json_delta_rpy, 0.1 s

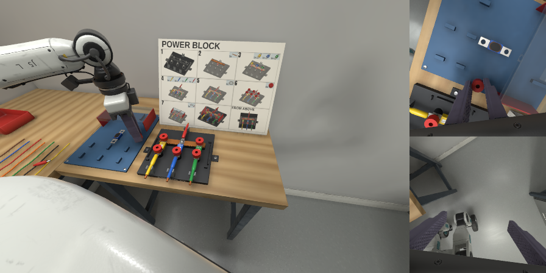R 331 -328 186, 0 0 -100, -36 -93 0, 128. L 347 387 31, 0 0 -100, 67 74 0, 25. Base. Camera 143 35 365, 63 30 -71, 43 -90 0

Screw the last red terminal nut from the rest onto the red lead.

{"left": {"position": {"x": 0.5, "y": -4.1, "z": 10.7}, "rotation": {"roll": 0.4, "pitch": 0.3, "yaw": 3.5}, "grip": 0.00}}
